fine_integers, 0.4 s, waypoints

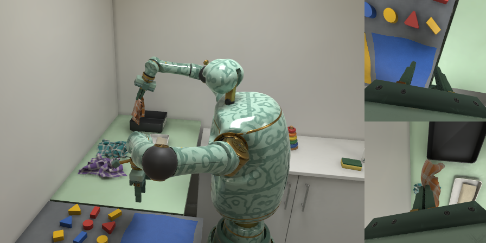R 611 -465 238, 41 0 -91, -86 -32 -39, 3. L 409 231 124, 0 0 -100, 1 -100 0, 47. Base. Camera 128 1188 857, 13 -91 -40, -99 -15 3
61051,-46470,23821,-23178,16618,-4984,335,40908,23130,12433,31377,96,66,4720,0,0,0

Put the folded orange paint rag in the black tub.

65572,-62075,22606,-19665,18764,-5473,55,40919,23145,12412,31392,110,40,4720,25,0,0
